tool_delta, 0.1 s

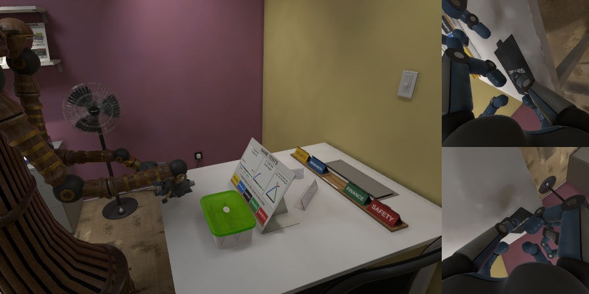R -281 766 1113, -25 81 54, -33 -59 74, 15, tips 0 0 179, 35 0 132, 0 34 132, -34 0 132. L -343 772 1210, 72 69 5, -56 63 -54, 15, tips 0 0 179, 35 0 132, 0 -35 132, -34 0 132. Base. Camera 814, -2 42 91, 100 5 0

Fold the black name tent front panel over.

R500492510501499500501i500500500m500500500r500500500 L496508509500500500501i500500500m500500500r500500501 B500500500
